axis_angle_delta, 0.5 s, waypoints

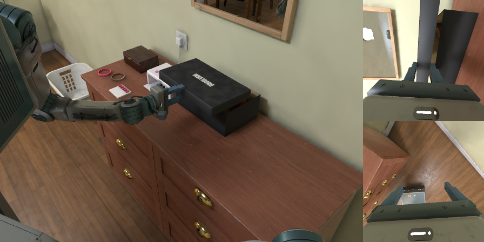R 725 -240 189, 0 0 -100, 0 -100 0, 110. L 474 479 175, 71 70 -7, -7 -3 -100, 35. Camera 603 -441 799, -11 77 -63, 99 11 -4

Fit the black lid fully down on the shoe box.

right position: 0.0 0.1 0.0
left position: 6.0 5.9 -0.9; rotation: -0.22 0.95 0.21 2.2; gripper: 3.1
